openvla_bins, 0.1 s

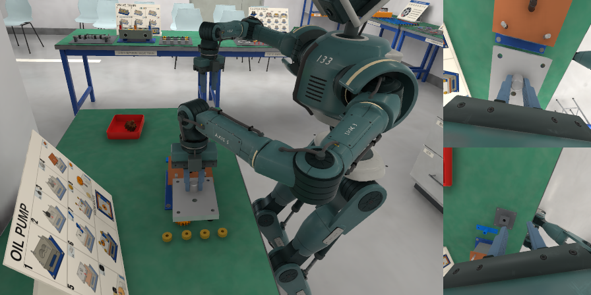R -51 -231 1167, -4 85 52, 79 -29 54, 40. L -73 101 795, -5 85 52, 99 -2 14, 23. Base. Camera 638, 4 -85 -52

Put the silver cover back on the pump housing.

128 128 128 128 128 128 93 126 114 139 128 128 128 0 128 128 128
